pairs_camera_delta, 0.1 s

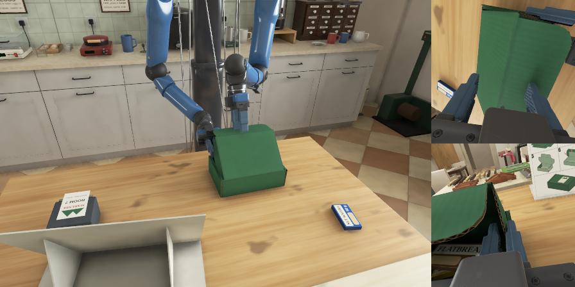R -2 32 1035, 25 61 -75, -97 15 -20, 13. L 90 -60 1010, 9 98 18, -26 -16 95, 70. Base. Camera 683, 2 -85 -52

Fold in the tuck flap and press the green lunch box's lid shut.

R: position x=+0 y=+0 z=+0 rotation rx=+0.0 ry=+0.1 rz=+0.1 grip=+15 | L: position x=+0 y=+0 z=+0 rotation rx=-0.1 ry=+0.1 rz=-0.1 grip=+1
